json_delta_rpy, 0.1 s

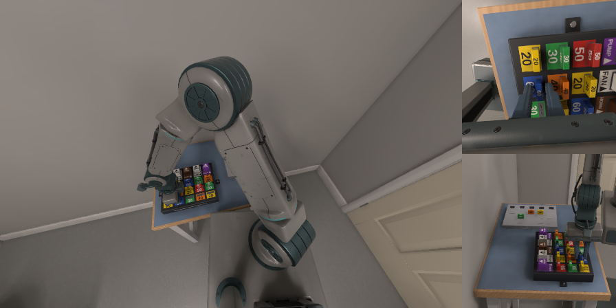R 245 366 56, 0 0 -100, 98 19 0, 20. Camera -3 147 710, 59 -3 -81, -5 -100 0

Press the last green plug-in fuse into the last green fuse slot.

{"arm": {"position": {"x": 9.6, "y": -8.2, "z": 10.6}, "rotation": {"roll": 0.0, "pitch": 0.0, "yaw": -2.0}}}
